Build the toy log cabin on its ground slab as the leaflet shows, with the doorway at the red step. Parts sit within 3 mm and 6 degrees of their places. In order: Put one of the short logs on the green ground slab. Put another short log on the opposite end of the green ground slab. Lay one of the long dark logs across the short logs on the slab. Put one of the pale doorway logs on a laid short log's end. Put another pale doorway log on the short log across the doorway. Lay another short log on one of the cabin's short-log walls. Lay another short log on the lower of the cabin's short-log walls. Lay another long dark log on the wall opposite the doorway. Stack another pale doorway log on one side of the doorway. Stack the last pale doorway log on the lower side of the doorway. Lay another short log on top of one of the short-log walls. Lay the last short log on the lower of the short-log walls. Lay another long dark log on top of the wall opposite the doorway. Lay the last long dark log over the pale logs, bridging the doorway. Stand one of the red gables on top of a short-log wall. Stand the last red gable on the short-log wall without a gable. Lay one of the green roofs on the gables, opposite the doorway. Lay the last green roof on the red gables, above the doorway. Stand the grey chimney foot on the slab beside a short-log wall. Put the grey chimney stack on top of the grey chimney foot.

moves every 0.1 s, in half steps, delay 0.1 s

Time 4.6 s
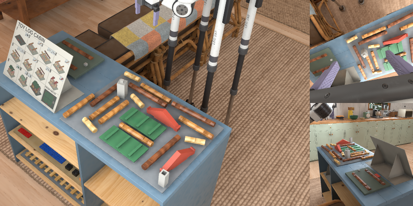C544 R505738626499600500567500426110e470717702

B506496517
B506496516
B506496515
B505496514
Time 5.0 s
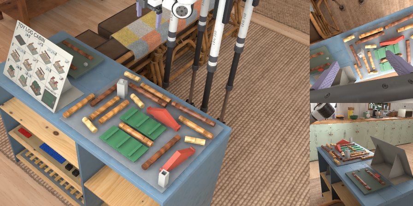C544 R507738622499600500570500428110e469717697

B504496513
B504497512
B504497510
B504498509
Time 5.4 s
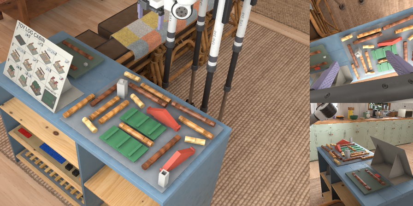C544 R508738619499600499572500431110e468717692

B503498507
B502498506
B501499504
B501499503
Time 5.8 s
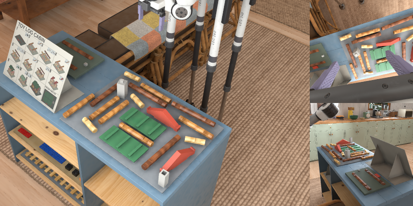C544 R509738617499600499574500433110e467717689

hold
hold
hold
hold
